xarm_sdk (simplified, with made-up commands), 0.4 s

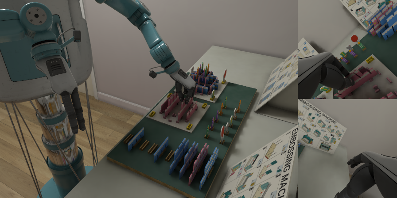R 473 19 330, 0 0 -100, 100 0 0, 96, tips 15 -12 123, 21 106 124, 4 106 125. L 296 487 92, 1 5 -100, -80 -59 -3, 0, tips 15 -39 125, 16 -52 126, 7 -45 62. Base. Camera 1008 -53 710, -73 38 -56, 48 88 -3
right.set_servo_cartesian([472.7, 18.8, 329.5, 180.0, 0.0, 90.0])
right.set_gripper_position(850)
right.move_thumb(15.0, -12.0, 123.1)
right.move_index(21.2, 105.6, 124.3)
right.move_middle(4.0, 106.3, 125.3)
left.set_servo_cartesian([296.1, 487.1, 91.9, -178.1, 2.0, -53.5])
left.set_gripper_position(0)
left.move_thumb(15.1, -39.4, 124.7)
left.move_index(16.5, -52.2, 125.8)
left.move_middle(6.7, -45.3, 62.2)
base.move(0.0, 0.0, 0.0)

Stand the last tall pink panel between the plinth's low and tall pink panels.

right.set_servo_cartesian([472.8, 18.8, 329.5, 180.0, 0.0, 90.0])
left.set_servo_cartesian([297.5, 486.1, 86.3, -178.1, 1.3, -53.6])
left.set_gripper_position(4)
left.move_thumb(17.6, -50.3, 121.1)
left.move_index(17.8, -44.3, 123.2)
left.move_middle(6.7, -45.4, 62.1)
